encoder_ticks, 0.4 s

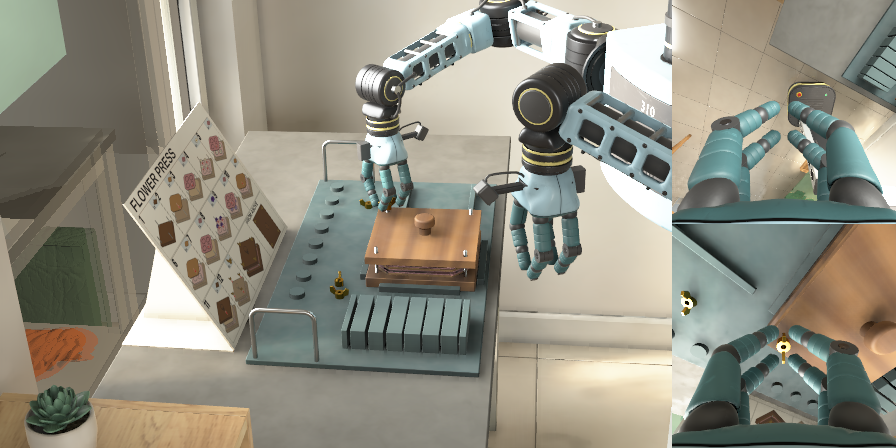R joints 92 87 -103 113 -91 79 101, 392 -393 96, -1 5 -100, -24 97 6, 9, tips 19 -13 131, 19 13 131, -19 12 131, -19 -14 131. L joints 115 66 -88 115 -69 107 -37, 391 260 316, 0 0 -100, 0 -100 0, 8, tips 19 12 131, 19 -12 131, -19 -12 131, -19 12 131. Torso joints 689. Base. Camera 931 1372 1028, -21 -86 -47, -96 27 -5
3093,3041,880,3329,1012,2949,3200,9,19,-13,131,19,13,131,-19,12,131,-19,-14,131,3358,2794,1044,3360,1258,3270,1628,8,19,12,131,19,-12,131,-19,-12,131,-19,12,131,689,0,0,2048

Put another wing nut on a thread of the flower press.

3119,3037,912,3332,1036,3003,3195,10,19,-13,131,19,14,131,-19,13,131,-19,-14,131,3358,2795,1044,3360,1258,3270,1628,8,19,12,131,19,-12,131,-19,-12,131,-19,12,131,689,0,0,2048
